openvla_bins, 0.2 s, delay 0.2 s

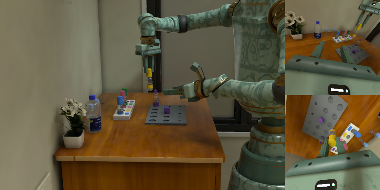R 29 -115 1651, 4 97 26, -78 19 -60, 23. L 110 -16 1371, -75 6 66, 64 -20 75, 52. Base. Camera 520, -2 -97 -25

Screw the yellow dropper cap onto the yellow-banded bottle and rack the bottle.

121 131 113 125 49 107 32 112 125 157 128 128 128 121 128 128 128
